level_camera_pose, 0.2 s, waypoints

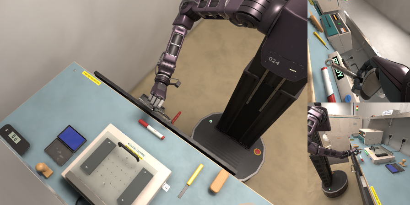R -21 871 457, -45 61 -65, 10 -69 -72, 3, tips 15 27 91, 16 48 92, 5 38 55, -8 36 49, -18 34 44. Camera 1867, -2 87 49, 100 2 0
R495718364455561435510431428003t500500500i500500500m500500500r500500500l500500500

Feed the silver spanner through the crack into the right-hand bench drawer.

R496717366451549428524428435000t501506497i500496498r500499501
